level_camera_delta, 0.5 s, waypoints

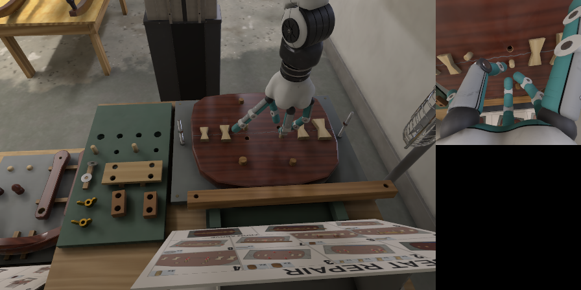R 160 494 451, 2 100 -1, 53 -2 -85, 20, tips 0 -18 146, 112 -36 130, 11 14 147, -10 14 146, -113 -37 129. Base. Camera 1435, 0 79 61, 100 -1 0

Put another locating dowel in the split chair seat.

R383458493500489500501t500500500i500500500m500499501r500500501l501500500 B500500500
